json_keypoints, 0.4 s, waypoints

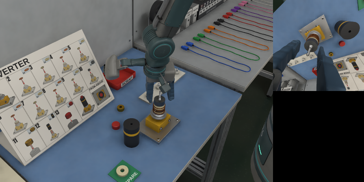R 527 -56 134, 9 -19 -98, 90 44 0, 54. Base. Camera 334 632 748, 26 -73 -64, -94 -34 1
{"arm": {"points": [515.7, -32.9, 251.2, 493.3, -72.7, 134.2, 559.9, -39.9, 133.9]}, "base": [0.0, 0.0, 0.000]}

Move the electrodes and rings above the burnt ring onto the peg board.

{"arm": {"points": [515.5, -32.7, 220.0, 493.4, -72.5, 102.9, 560.0, -39.6, 102.8]}, "base": [0.2, -0.1, 0.000]}
